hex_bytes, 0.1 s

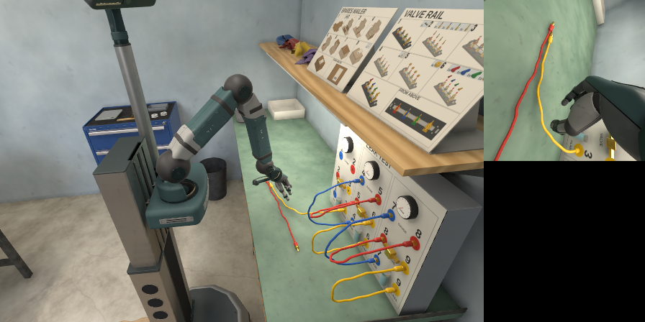R 175 794 978, 41 86 -31, 36 16 92, 22, tips 15 21 124, 15 73 125, 6 43 74. Base. Camera 909, -3 52 86, 100 6 0

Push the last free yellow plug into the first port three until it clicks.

8D38B97A27C4941964C43800800800800800800800800800800800800
